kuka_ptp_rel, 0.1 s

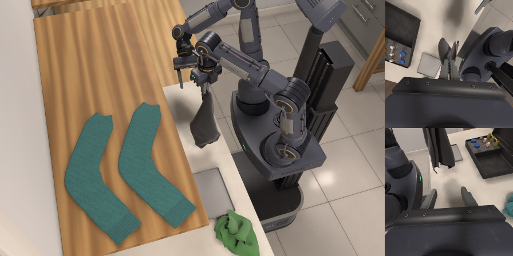R joints -14 9 -43 115 41 77 -129, 357 -196 182, 8 83 -56, 99 -12 -4, 60. L joints -46 25 5 72 -15 99 -19, 356 -25 342, 0 0 -100, -93 -36 0, 3. Torso joints 462. Base. Camera 724 866 1466, -20 -54 -82, -95 30 3

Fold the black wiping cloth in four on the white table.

R: PTP_REL {A1 0.79, A2 1.60, A3 0.59, A4 -0.23, A5 1.00, A6 1.33, A7 -2.54}
L: PTP_REL {A1 0.35, A2 0.02, A3 0.47, A4 -0.05, A5 -0.16, A6 0.09, A7 -2.49}
L: GRIP(5.1)
